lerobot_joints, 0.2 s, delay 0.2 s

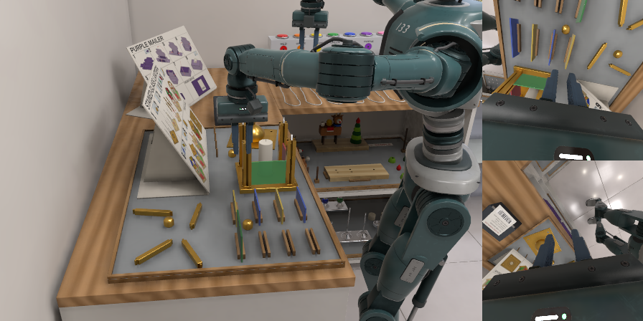R joints 122 71 -108 115 -75 97 -46, 382 -326 284, 0 0 -100, -100 1 0, 32. L joints 109 56 -113 104 -82 81 -24, 453 278 194, 0 0 -100, 94 34 0, 18. Torso joints 487. Base. Camera 206 1215 665, 23 -86 -46, -97 -25 -1
{"right_j1.pos": 122.1, "right_j2.pos": 71.3, "right_j3.pos": -107.8, "right_j4.pos": 115.3, "right_j5.pos": -75.4, "right_j6.pos": 97.1, "right_j7.pos": -46.3, "right_grip.pos": 29, "left_j1.pos": 108.8, "left_j2.pos": 56.1, "left_j3.pos": -112.5, "left_j4.pos": 104.3, "left_j5.pos": -81.6, "left_j6.pos": 80.9, "left_j7.pos": -24.4, "left_grip.pos": 16, "t1.pos": 487.4, "forward.pos": 0.0, "left.pos": 0.0, "turn_left.pos": 0.0}

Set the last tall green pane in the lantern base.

{"right_j1.pos": 122.3, "right_j2.pos": 71.1, "right_j3.pos": -107.7, "right_j4.pos": 115.2, "right_j5.pos": -75.2, "right_j6.pos": 97.4, "right_j7.pos": -46.3, "right_grip.pos": 29, "left_j1.pos": 109.4, "left_j2.pos": 70.1, "left_j3.pos": -118.0, "left_j4.pos": 102.9, "left_j5.pos": -85.9, "left_j6.pos": 79.3, "left_j7.pos": -39.0, "left_grip.pos": 16, "t1.pos": 485.2, "forward.pos": 0.0, "left.pos": 0.0, "turn_left.pos": 0.0}
